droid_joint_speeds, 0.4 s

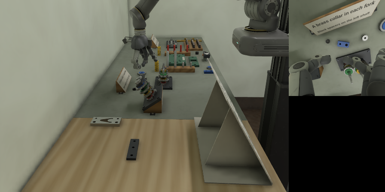R joints -23 54 -43 98 32 57 53, 626 -76 120, 0 0 -100, -33 -94 0, 32, tips 0 -29 158, 30 123 158, 0 27 161, -30 125 157. Torso joints 866. Base. Camera 411 1360 552, 13 -91 -38, -99 -13 -3

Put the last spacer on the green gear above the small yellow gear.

[0.10, 0.24, 0.27, -0.27, -0.01, -0.17, -0.39, 0.79, 0.000, 0.000, 0.000, 0.000, 0.000, 0.000, 0.000, 0.000, 0.000, 0.000, 0.000, 0.000, 0.000, 0.000, 0.000, 0.000]
